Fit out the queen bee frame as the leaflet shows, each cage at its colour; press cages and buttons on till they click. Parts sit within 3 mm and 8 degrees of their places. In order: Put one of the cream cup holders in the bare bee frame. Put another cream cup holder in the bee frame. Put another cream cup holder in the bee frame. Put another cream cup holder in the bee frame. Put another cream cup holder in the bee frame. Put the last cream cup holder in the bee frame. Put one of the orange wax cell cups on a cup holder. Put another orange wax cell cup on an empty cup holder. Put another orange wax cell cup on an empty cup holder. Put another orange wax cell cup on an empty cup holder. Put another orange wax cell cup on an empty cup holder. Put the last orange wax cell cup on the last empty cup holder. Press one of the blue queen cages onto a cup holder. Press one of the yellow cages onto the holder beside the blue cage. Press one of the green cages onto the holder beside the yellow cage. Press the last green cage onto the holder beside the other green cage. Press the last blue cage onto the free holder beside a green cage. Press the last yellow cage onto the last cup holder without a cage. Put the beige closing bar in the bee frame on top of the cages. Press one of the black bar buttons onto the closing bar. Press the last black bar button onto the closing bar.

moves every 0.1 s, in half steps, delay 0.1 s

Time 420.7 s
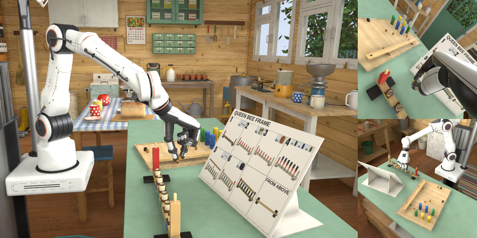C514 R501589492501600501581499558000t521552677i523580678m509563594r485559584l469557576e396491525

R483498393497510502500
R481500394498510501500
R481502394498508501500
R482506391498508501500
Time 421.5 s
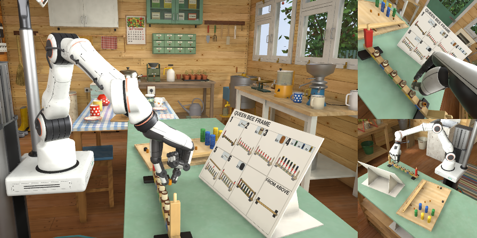C514 R495592447500600500588500548000t521552677i523580678m509563594r485559584l469557576e404500504

R494526464
R496522482
R497514495
hold
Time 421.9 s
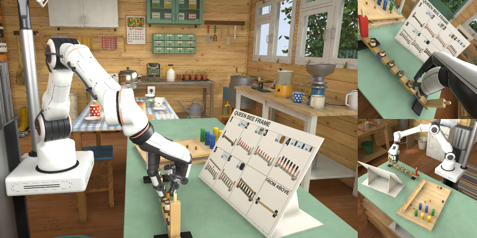C514 R495597441500600500589500546000t521552677i523580678m509563594r485559584l469557576e405503500

hold
hold
Rt502506498i501496499
R498502504
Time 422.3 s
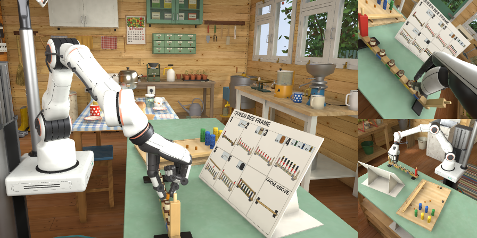C514 R495597441500600500589500546000t521552677i523580678m509563594r485559584l469557576e405503500

R498506504
R499510506
R498514504
R497514502
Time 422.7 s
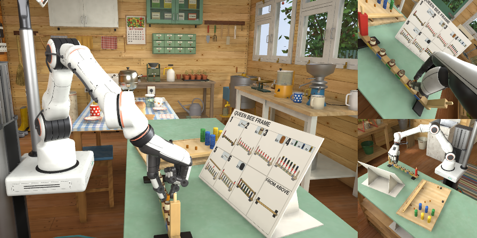C514 R495599442500600500589500546000t522552676i523581679m509563594r485559584l469557576e405503500

R498510501
R498506501500500500500
hold
hold
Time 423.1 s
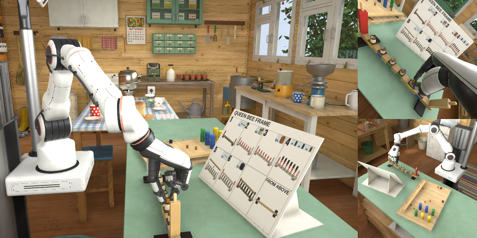C514 R495601442500600500589500546000t522552676i523581679m509563594r485559584l469557576e406503499

hold
hold
Rt500502499i500497499
Rt500499500i500499500
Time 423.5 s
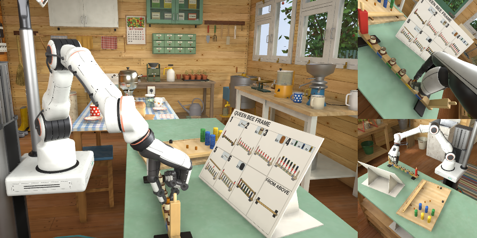C514 R495601442500600500589500546000t522552676i523581679m509563594r485559584l469557576e406503499

R497500502500502500500i500501500
Rt500499500i500502500
Rt500498500i500503500
R499496503t500497500i499503500
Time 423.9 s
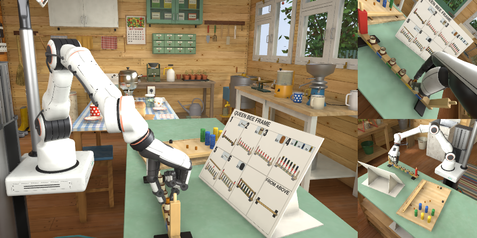C514 R495601442500600500589500546001t522550676i523582679m509563594r485559584l469557576e405503499

R499484503t500493500i499508499m500500503r500500503l500499502
R500470507t500495500i499506499m500498505r500497505l501498506
R506462525i499504500m500498506r501497505
R514460545m500498506r500498505l501499505
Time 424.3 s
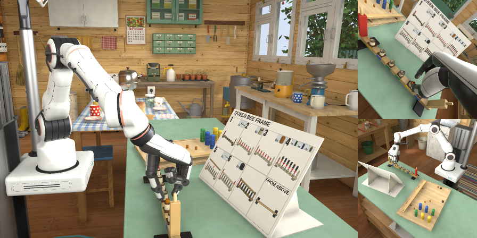C514 R495596444500600500589500545009t522544676i522589678m509561599r486557589l469555581e404502502

R523462568500502500500m499500503r500500503
R530468585500504500500m499500503r500500503l501500502
R531476596m499501503r500501502
R530482601500502500500m500501503r500501502l500500501
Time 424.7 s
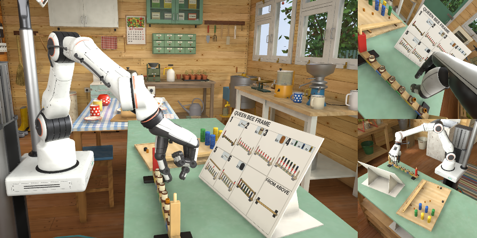C514 R502589461500600499590501544010t522544676i522590678m509561603r486556592l470555584e402496512

R530486604500504500500
R528490602
R528492602501504497500
R528494602
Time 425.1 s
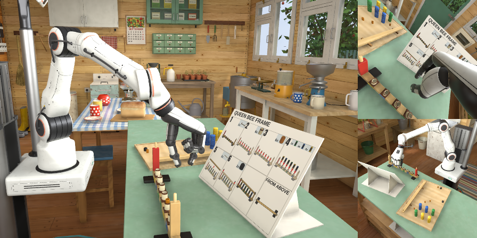C514 R509587483499600499591501541010t522544676i522589678m509562605r486557593l469555584e399492523

R526496602502502499500
R527498603502502499500
R527500603501504497500
R528502605
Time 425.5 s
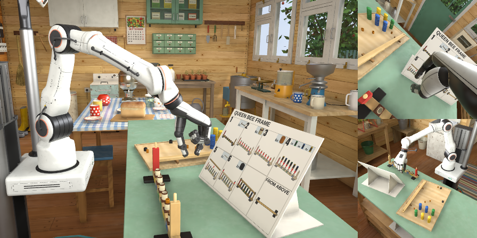C514 R515587505499600499592501539010t522544676i522589678m509562605r486557593l469555584e396490530

R528502602
R528504602502502499500
R530506604
R531506603501502497500
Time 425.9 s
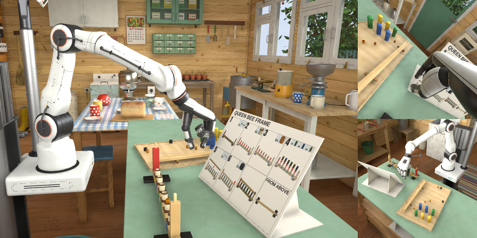C514 R521588528499600500593501537010t522544676i522589678m509562605r486557593l469555584e397490535

R534508599501502497500
R534510599501502497500
R538512599501502497500
R540512598
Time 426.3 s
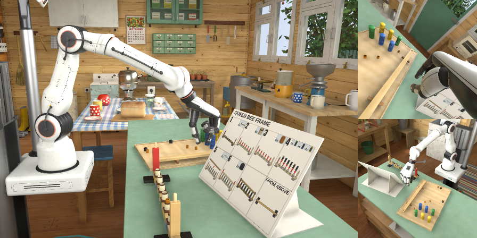C514 R529590549499600499593501536010t522544676i522589678m509562605r486557593l469555584e402491539

R541514597502502499500
R543516596
R547520591
R549524590501502497500
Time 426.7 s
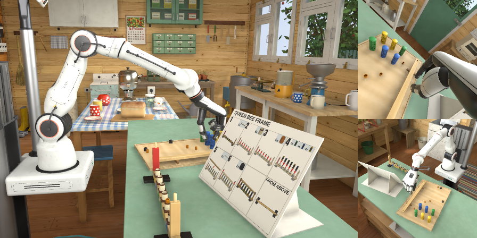C514 R539594570499600499594502535010t522544676i522589678m509562605r486557593l469555584e412495545

R550526584
R548528576
R541532562
R530534545
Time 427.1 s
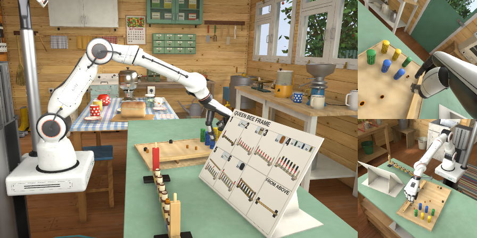C514 R549600587498600499594502534010t522544676i522589678m509562605r486557593l469555584e424502551

R520530528
R509524511
R502514503
R498506501
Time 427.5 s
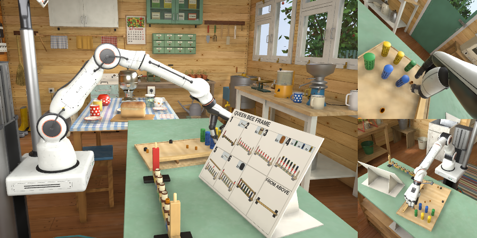C514 R552605590499600500594501534010t522544676i522589678m509562605r486557593l469555584e427506553

hold
hold
hold
R501514502
R504526502
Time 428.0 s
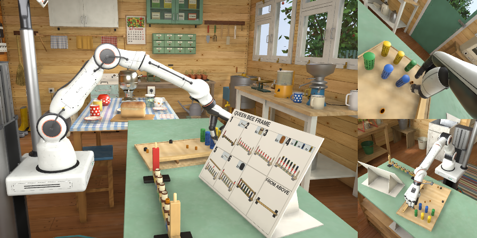C514 R552606590500600500594500534010t522544676i522589678m509562605r486557593l469555584e428506553

R502532503
R501526502501500497500
R498520501
R498512501
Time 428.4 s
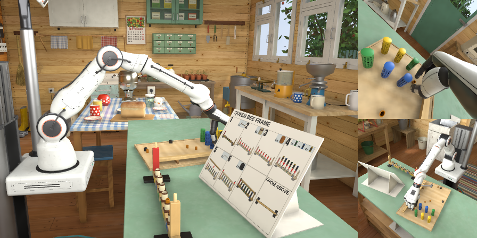C514 R553612591500600500594500534010t522544676i522589678m509562605r486557593l469555584e430508554

R497506502
hold
hold
hold
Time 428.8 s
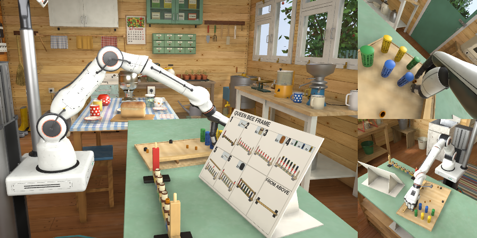C514 R553613591501600500594499534010t522544676i522589678m509562605r486557593l469555584e430508554

R497500502t500504500i501495500
hold
R498498501t500504500i501494500
Rt499504500i500494500
R498500501500502500500i500494500
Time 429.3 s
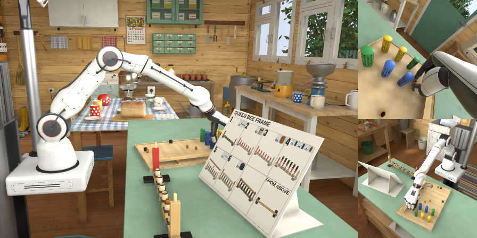C514 R553613591500600500594500534002t522549676i523583679m509562605r486557593l469555584e430508554

Rt500503500i501494500
Rt501500500i500497499
R497500502t501504499i501495498m500500498r500500498l501501498
Rt501505498m500499495r500500496l501501496
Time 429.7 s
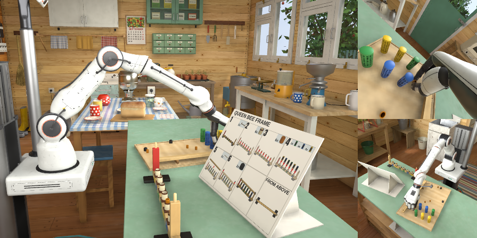C514 R553613591500600500594499533000t522549677i523579678m509562605r486557593l469555584e430508554

Rt500506498i501495498r500500496
Rm500500495r500500496l501501496
R498496501t500505499m500500496r500500496l500501497
R497486499m500500496r500501496l500501497
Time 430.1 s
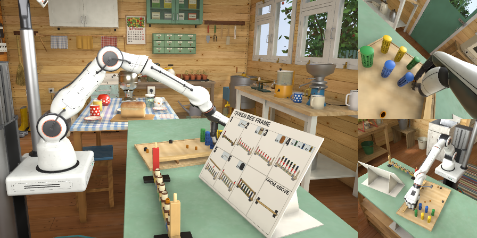C514 R553613591500600500594500533000t522550676i523579678m509561598r486557588l470557579e430508554

R492474495m500501496l500501497
R482464483r499501498
R469460465
R456460445r500501499
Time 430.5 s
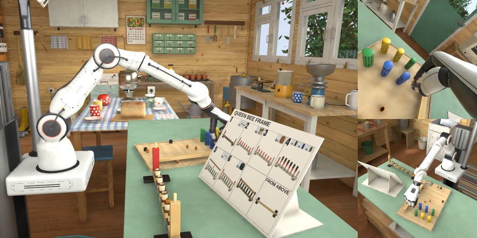C514 R550606586501600500594499533000t522550676i523579678m509563595r486558585l469558576e425503551

R449462430
R446466421
R444470414
R445474412
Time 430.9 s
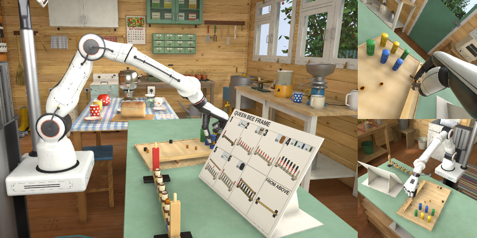C514 R539599570502600501594498533000t522550676i523579678m509563595r486559584l469558576e412495545

R447478408498500504500
R449480407
R453482406
R455484405
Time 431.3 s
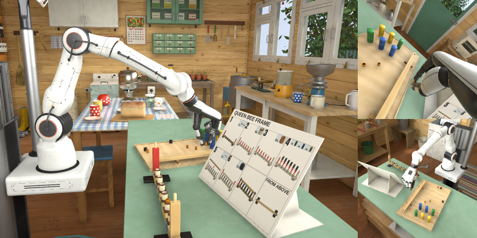C514 R529594549501600500594499533000t522550676i523579678m509563595r486559584l469558576e402491539

R456488403
R458488402
R458488402
R460490402
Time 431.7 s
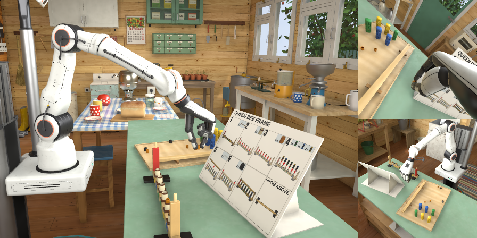C514 R520591528501600500594499533000t522550676i523579678m509563595r486559584l469558576e395489535

R460492402
R461494399
R462494401
R461496399
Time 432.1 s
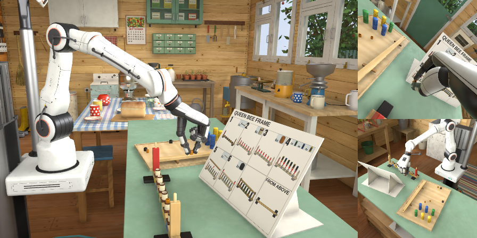C514 R513589506501600500594499533000t522550676i523579678m509563595r486559584l469558576e393489531

R459498401
R459498401
R460500402
R458504402499498503500
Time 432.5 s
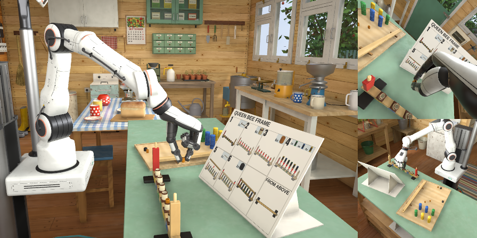C514 R504589485501600500594499533000t522550676i523579678m509563595r486559584l469558576e394490526

R456508403
R457512409
R459516415
R464522431
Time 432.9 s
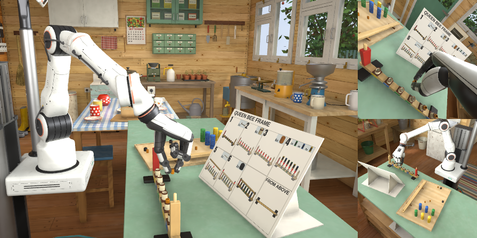C514 R496591464501600501594499534000t522550676i523579678m509563595r486559584l469558576e396492517

R470524448
R481524469
R489522486
R496512498
